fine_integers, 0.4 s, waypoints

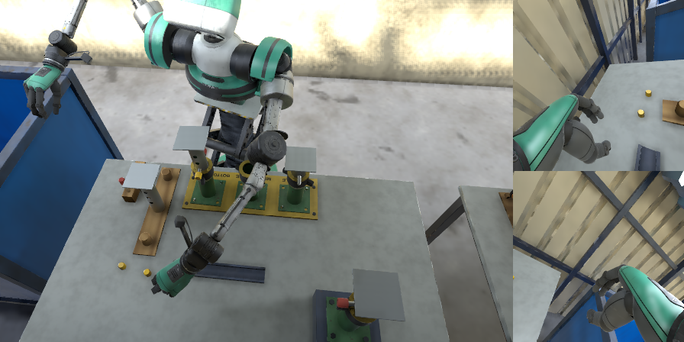R 490 -371 389, 47 5 -88, 88 9 47, 31, tips 15 23 125, 24 70 125, 6 69 126, -10 40 66, -22 39 59. L 729 174 159, -8 -25 -96, -88 47 -5, 40, tips 15 -19 124, 24 -74 126, 6 -74 125, -10 -40 66, -22 -39 60. Base. Camera 881 526 1074, -53 -25 -81, -41 91 -1
49002,-37109,38878,18490,20605,5173,3125,1511,2321,12472,2369,6951,12526,588,6941,12561,-963,4016,6560,-2157,3948,5933,72949,17441,15935,14957,-25151,2580,3990,1487,-1946,12409,2394,-7442,12550,612,-7428,12533,-993,-4046,6618,-2151,-3931,5971,0,0,0

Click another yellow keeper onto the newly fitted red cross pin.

49007,-37098,38879,18487,20607,5176,3140,1461,2285,12471,2371,6891,12522,585,6937,12564,-966,3958,6484,-2104,3975,5842,73995,9834,11200,14738,-29788,-497,4016,1495,-1924,12411,2321,-7442,12512,610,-7486,12499,-998,-4050,6651,-2110,-3900,6025,-1,1,1
